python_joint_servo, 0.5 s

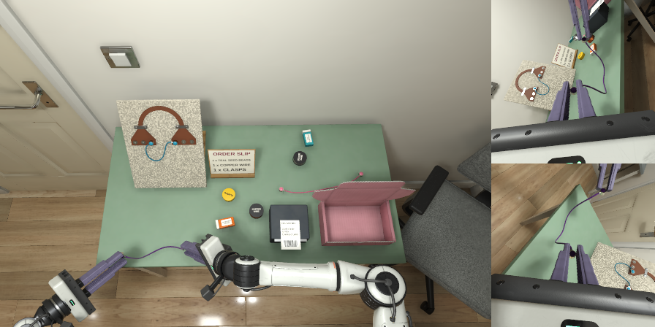R joints 80 8 -93 90 -124 44 -31, 502 193 142, 36 63 -69, 68 33 66, 14. L joints -14 53 21 94 -59 61 -122, 482 381 157, 64 -70 -32, -65 -27 -71, 14. Torso joints 397. Base. Camera 335 39 1165, 38 -3 -92, -7 -100 0
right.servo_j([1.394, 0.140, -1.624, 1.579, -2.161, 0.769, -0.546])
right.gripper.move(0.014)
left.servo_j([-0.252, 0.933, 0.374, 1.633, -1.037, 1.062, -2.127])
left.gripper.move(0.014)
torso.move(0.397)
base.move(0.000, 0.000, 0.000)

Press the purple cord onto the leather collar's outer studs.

right.servo_j([1.391, 0.140, -1.623, 1.579, -2.164, 0.768, -0.544])
right.gripper.move(0.000)
left.servo_j([-0.254, 0.933, 0.374, 1.635, -1.037, 1.060, -2.125])
left.gripper.move(0.000)
